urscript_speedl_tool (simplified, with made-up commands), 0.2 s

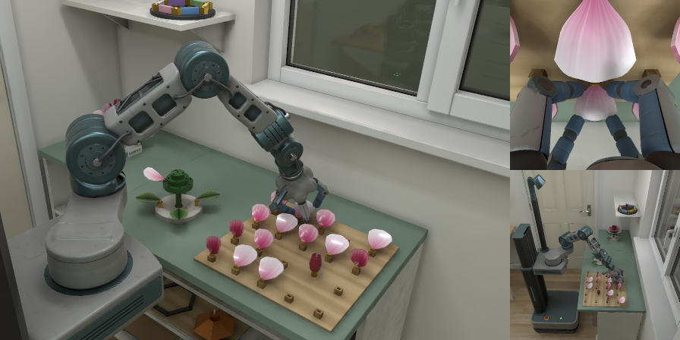R 164 722 1163, 29 87 39, -21 -34 92, 50, tips 0 -33 158, 34 0 157, 0 36 157, -36 0 157. Base. Camera 771, 2 47 88, 100 -4 0

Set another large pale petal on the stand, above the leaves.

speedl(in_tool([-0.003, 0.001, -0.005, -0.06, -0.06, 0.00]), a=5)
rq_move(199)
set_thumb([0.000, 0.000, 0.000])
set_index([0.000, 0.000, 0.000])
set_middle([0.000, 0.000, 0.000])
set_ring([0.000, 0.000, 0.000])
set_base([0.000, 0.000, 0.00])
